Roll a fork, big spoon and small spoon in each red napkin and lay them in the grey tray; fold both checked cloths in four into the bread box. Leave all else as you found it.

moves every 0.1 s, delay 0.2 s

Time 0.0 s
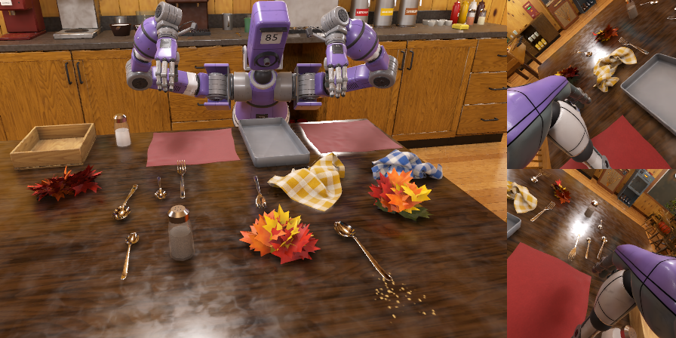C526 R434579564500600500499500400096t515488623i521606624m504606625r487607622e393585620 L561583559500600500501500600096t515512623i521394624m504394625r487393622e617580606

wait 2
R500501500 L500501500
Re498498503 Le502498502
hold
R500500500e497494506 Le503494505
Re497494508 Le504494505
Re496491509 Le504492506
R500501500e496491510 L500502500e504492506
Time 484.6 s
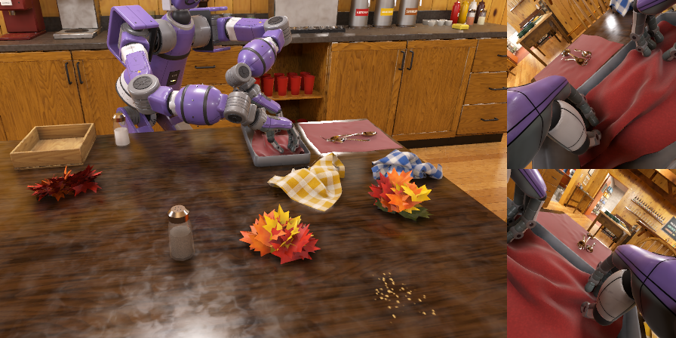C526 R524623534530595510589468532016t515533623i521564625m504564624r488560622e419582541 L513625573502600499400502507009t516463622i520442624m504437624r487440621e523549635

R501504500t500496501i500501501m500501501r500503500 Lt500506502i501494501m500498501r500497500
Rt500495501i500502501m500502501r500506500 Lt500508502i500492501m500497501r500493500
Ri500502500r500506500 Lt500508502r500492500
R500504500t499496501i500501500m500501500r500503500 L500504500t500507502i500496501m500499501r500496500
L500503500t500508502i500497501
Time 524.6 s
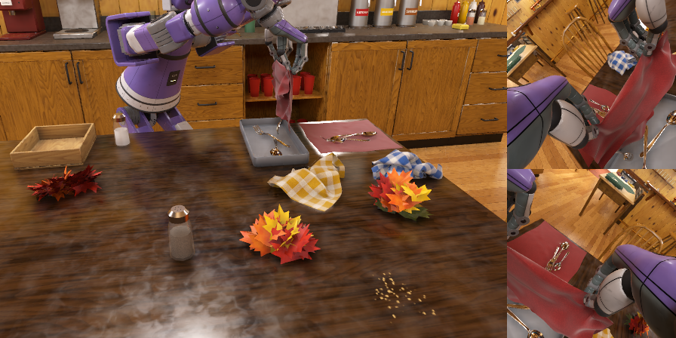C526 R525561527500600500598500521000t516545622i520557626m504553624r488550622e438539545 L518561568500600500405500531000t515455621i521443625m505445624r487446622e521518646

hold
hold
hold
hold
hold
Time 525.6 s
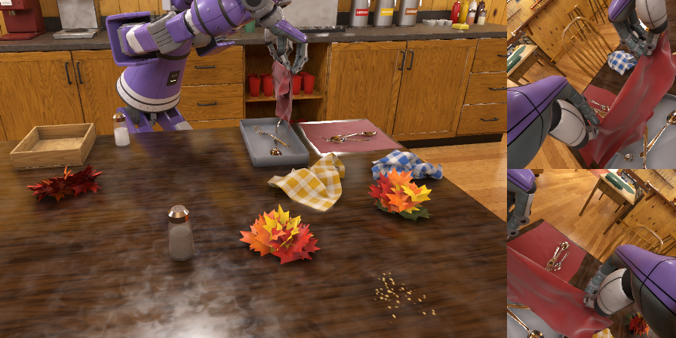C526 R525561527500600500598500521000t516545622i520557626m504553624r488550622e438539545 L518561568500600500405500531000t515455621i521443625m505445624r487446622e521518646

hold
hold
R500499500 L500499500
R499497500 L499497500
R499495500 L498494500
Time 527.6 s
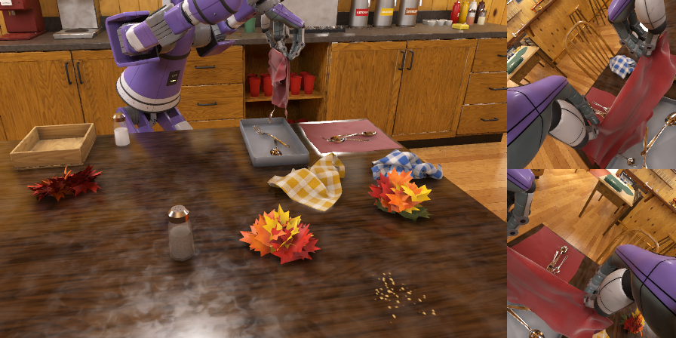C526 R522551528500600500598500521000t516545622i520557626m504553624r488550622e438534546 L515551568500600500405500531000t515455621i521443625m505445624r487446622e518514646

B500500497
B501502487
B502503474
B503505462
B503506451
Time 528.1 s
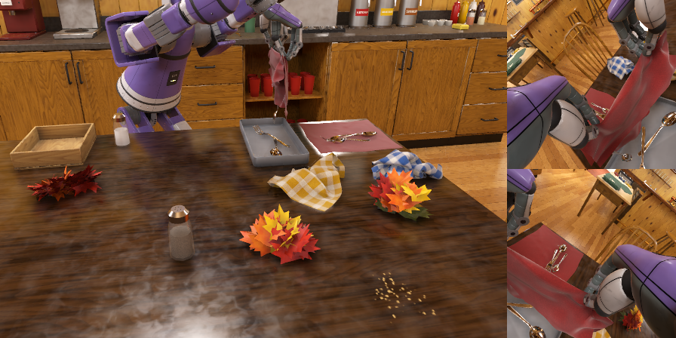C526 R519551526500600500598500518000t516545622i520557626m504553624r488550622e436533545 L513551566500600500406500533000t515455621i521443625m505445624r487446622e518514645

B504507440
B505508432
B506508426
R500501500 B506509424
B506509421
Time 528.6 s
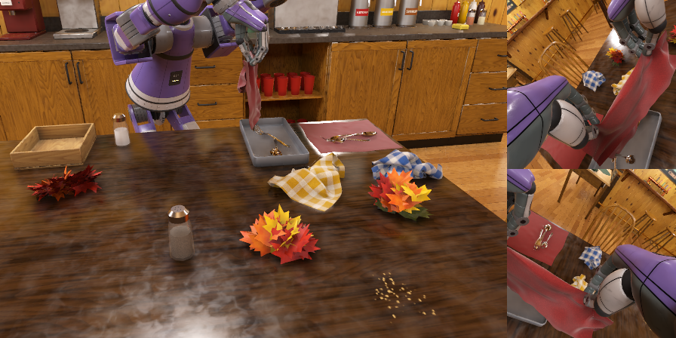C526 R493551507500600500600500498000t516545622i520557626m504553624r488550622e418533544 L496551548500600500414500552000t515455621i521443625m505445624r487446622e517514626

B506509421
B505508426
B505508430
B505508437
B504507446
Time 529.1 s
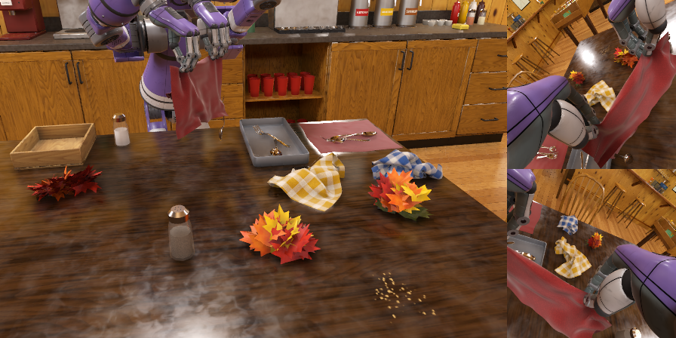C526 R457551492500600500596500472000t516545622i520557626m504553624r488550622e390534547 L470551531500600500430500572000t515455621i521443625m505445624r487446622e509514598

L501500500 B503505457
B502503469
B501502482
hold
hold
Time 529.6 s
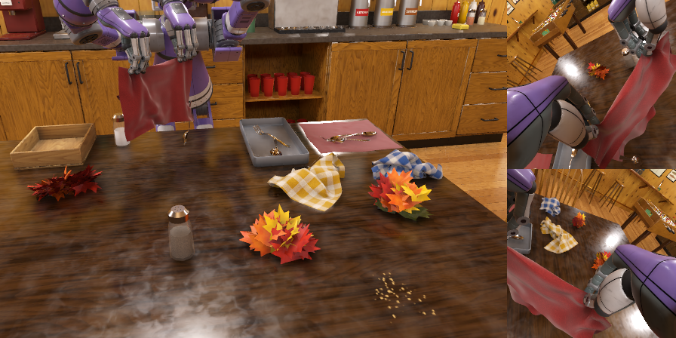C526 R429551487500600500589500455000t516545622i520557626m504553624r488550622e374534553 L449551523500600500445500583000t515455621i521443625m505445624r487446622e500514582

hold
hold
hold
hold
hold
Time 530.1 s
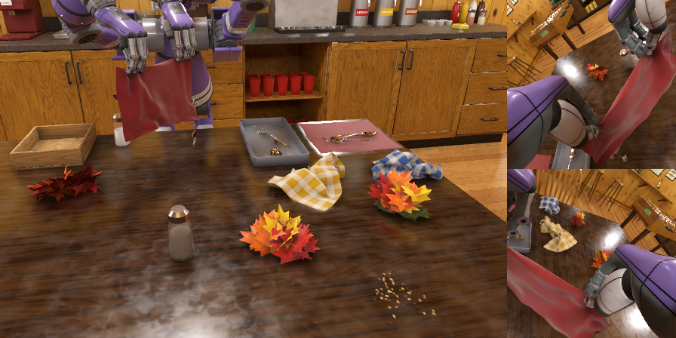C526 R428551487500600500589500454000t516545622i520557626m504553624r488550622e373534554 L448551523500600500445500584000t515455621i521443625m505445624r487446622e499514582

hold
hold
hold
hold
hold
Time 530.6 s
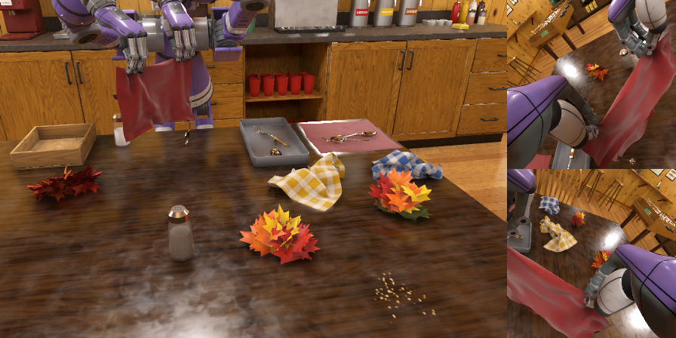C526 R428551487500600500589500454000t516545622i520557626m504553624r488550622e373534554 L448551523500600500445500584000t515455621i521443625m505445624r487446622e499514582

hold
hold
hold
hold
hold
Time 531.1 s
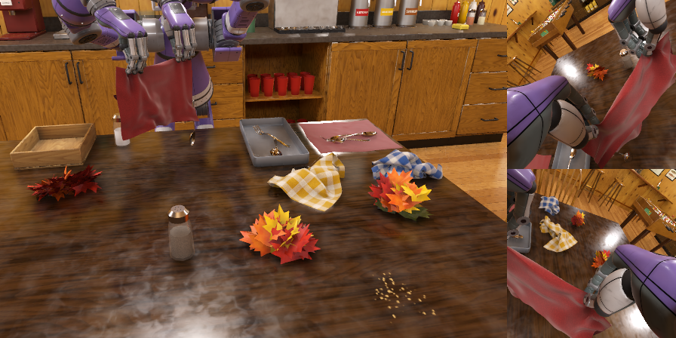C526 R428551487500600500589500454000t516545622i520557626m504553624r488550622e373534554 L448551523500600500445500584000t515455621i521443625m505445624r487446622e499514582

hold
hold
hold
hold
hold
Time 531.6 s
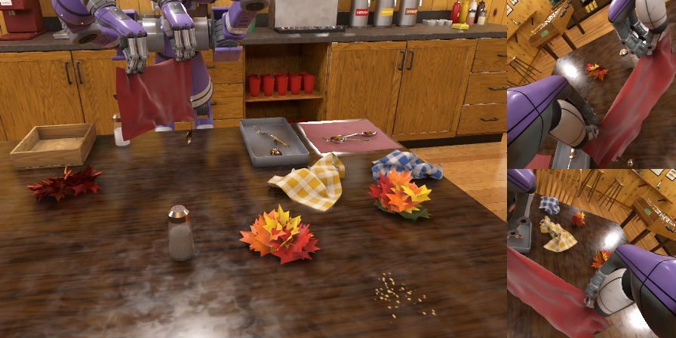C526 R428551487500600500589500454000t516545622i520557626m504553624r488550622e373534554 L448551523500600500445500584000t515455621i521443625m505445624r487446622e499514582

hold
hold
hold
hold
hold
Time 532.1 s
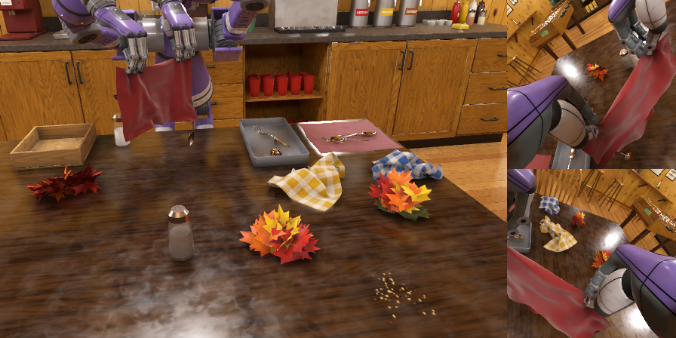C526 R428551487500600500589500454000t516545622i520557626m504553624r488550622e373534554 L448551523500600500445500584000t515455621i521443625m505445624r487446622e499514582

hold
hold
hold
hold
hold
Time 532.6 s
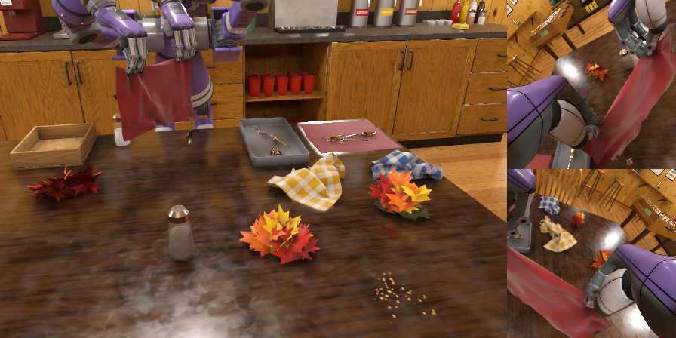C526 R428551487500600500589500454000t516545622i520557626m504553624r488550622e373534554 L448551523500600500445500584000t515455621i521443625m505445624r487446622e499514582

hold
hold
hold
hold
hold
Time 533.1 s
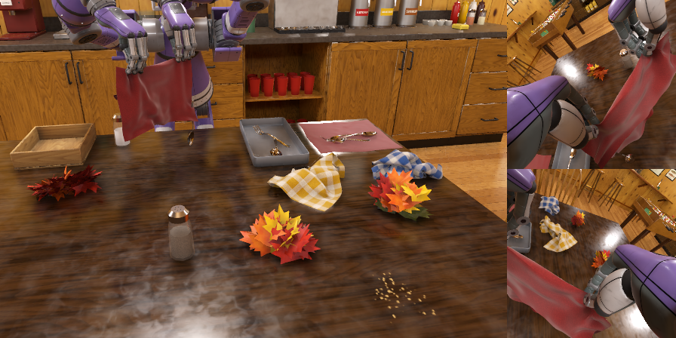C526 R428551487500600500589500454000t516545622i520557626m504553624r488550622e373534554 L448551523500600500445500584000t515455621i521443625m505445624r487446622e499514582

hold
hold
hold
hold
hold
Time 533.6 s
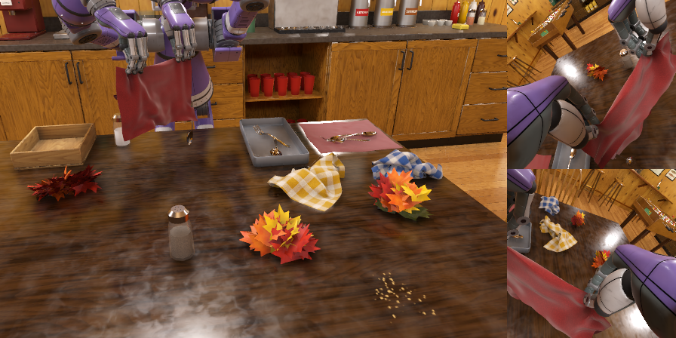C526 R428551487500600500589500454000t516545622i520557626m504553624r488550622e373534554 L448551523500600500445500584000t515455621i521443625m505445624r487446622e499514582

hold
hold
hold
hold
hold
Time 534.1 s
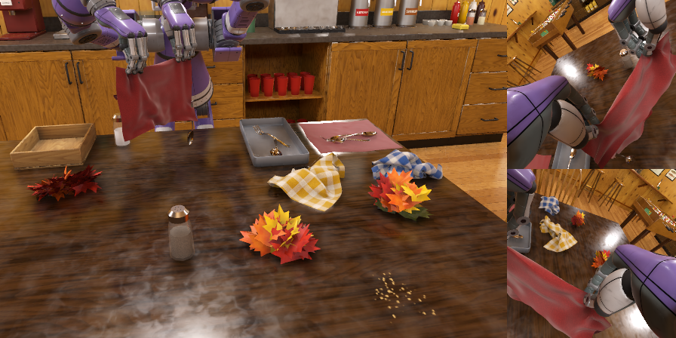C526 R428551487500600500589500454000t516545622i520557626m504553624r488550622e373534554 L448551523500600500445500584000t515455621i521443625m505445624r487446622e499514582

hold
hold
hold
hold
hold
